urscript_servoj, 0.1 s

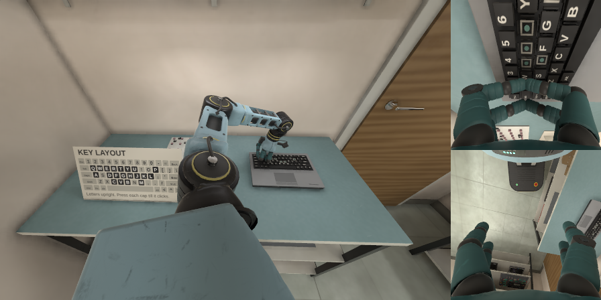R joints 144 18 -90 95 143 -101 -8, 286 -5 1235, 0 0 -100, 0 100 0, 112, tips 19 -66 131, 19 66 131, -19 66 131, -19 -66 131. L joints 77 83 -96 79 -93 86 -108, 359 571 826, -26 7 -96, -25 -97 0, 0, tips 19 4 108, 19 -6 108, -19 -5 109, -19 5 110. Torso joints 668. Base. Head 77 42. Camera 71 84 1374, 16 72 -68, 98 -22 0
servoj([2.5140, 0.3220, -1.5634, 1.6527, 2.5036, -1.7696, -0.1370]) # right
rq_move(0) # right
set_thumb([0.019, -0.066, 0.131]) # right
set_index([0.019, 0.066, 0.131]) # right
set_middle([-0.019, 0.066, 0.131]) # right
set_ring([-0.019, -0.066, 0.131]) # right
servoj([1.3390, 1.4424, -1.6753, 1.3715, -1.6219, 1.4948, -1.8858]) # left
rq_move(255) # left
set_thumb([0.019, 0.004, 0.108]) # left
set_index([0.019, -0.006, 0.108]) # left
set_middle([-0.019, -0.005, 0.109]) # left
set_ring([-0.019, 0.005, 0.110]) # left
set_torso([0.668])
set_base([0.000, 0.000, 0.0000])
set_head([1.3500, 0.7404])

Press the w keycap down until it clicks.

servoj([2.5170, 0.3272, -1.5610, 1.6597, 2.5061, -1.7691, -0.1337]) # right
servoj([1.3687, 1.5023, -1.6444, 1.4184, -1.6083, 1.5609, -1.8108]) # left
set_thumb([0.019, 0.009, 0.108]) # left
set_index([0.019, -0.009, 0.107]) # left
set_middle([-0.019, -0.007, 0.106]) # left
set_ring([-0.019, 0.008, 0.107]) # left
set_base([0.000, 0.000, 0.0001])
set_head([1.3484, 0.7402])
